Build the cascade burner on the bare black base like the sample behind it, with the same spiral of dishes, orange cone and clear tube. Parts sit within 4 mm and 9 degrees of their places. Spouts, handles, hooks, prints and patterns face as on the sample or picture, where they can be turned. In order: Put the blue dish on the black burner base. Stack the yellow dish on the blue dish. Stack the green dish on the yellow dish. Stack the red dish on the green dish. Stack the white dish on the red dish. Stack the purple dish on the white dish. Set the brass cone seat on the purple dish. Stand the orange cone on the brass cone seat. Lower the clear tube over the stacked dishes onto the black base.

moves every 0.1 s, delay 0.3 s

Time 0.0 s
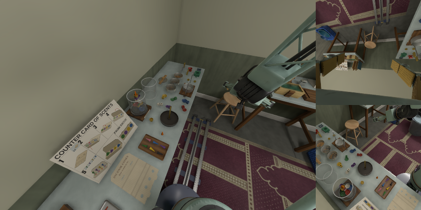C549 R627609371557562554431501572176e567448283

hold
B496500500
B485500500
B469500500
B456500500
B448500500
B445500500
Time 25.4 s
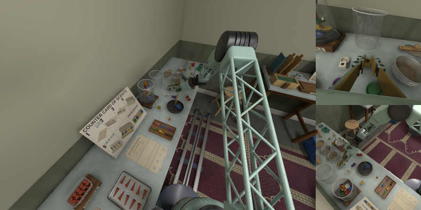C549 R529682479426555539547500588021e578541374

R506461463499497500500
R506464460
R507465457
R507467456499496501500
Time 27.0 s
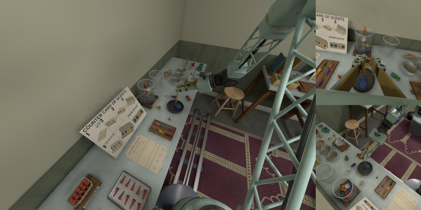C549 R540637417425555536543499590021e587486336

R499500500
hold
hold
R500502500500499500500
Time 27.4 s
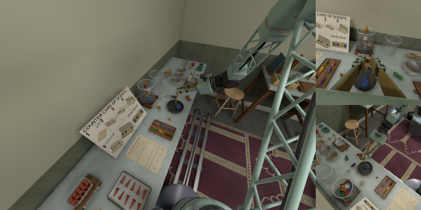C549 R540639416424556535542500591021e587487336

R500503499500498500500
R500504500500498500500
R500504500500498499500
R500506500
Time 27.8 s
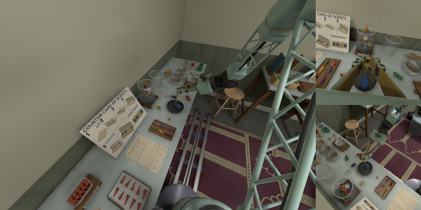C549 R540640416424556534541500591021e587487337

R500508500
R500514500
R500521500
R500532500
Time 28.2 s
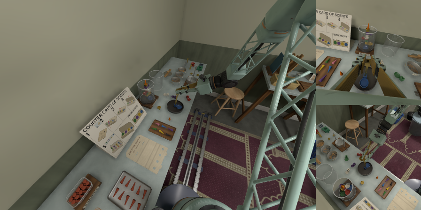C549 R540642416424557532538500592021e588489338

R500541500
R500546500
R500544500
R500536500
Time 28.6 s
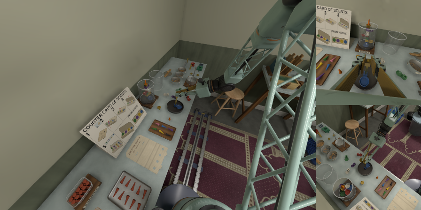C549 R540653416424556532538500592021e590499346

R500528500
R500518499
R500511500
R500505500
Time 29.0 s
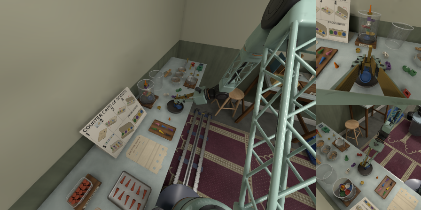C549 R540670416423555532538500592021e593511354

hold
hold
R500500500500500500500
hold
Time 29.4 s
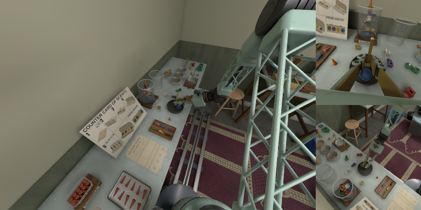C549 R540674416424556532539500592021e594513356

hold
hold
R500500500500500500521
hold
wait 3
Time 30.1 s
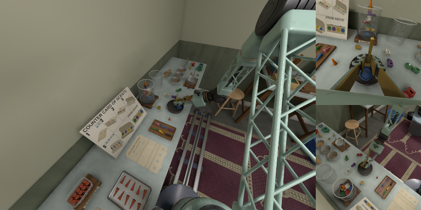C549 R540674416424556532539500592027e594513356

hold
R502499499
R509495496
R517489495500501500500
R527483499500502500500
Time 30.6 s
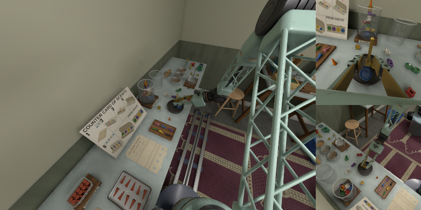C549 R540674416424556532539500592043e594513355

R531481509499505500500
R527485525499510500500
R518491538500515500500
R513496544501518500500
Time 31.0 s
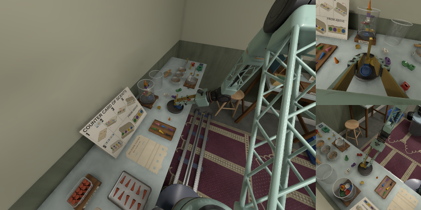C549 R549668415425556534541499591043e600508350

R511497544501519500500
R509499544501520499500
R508500545501520499500
R507501545501520499500
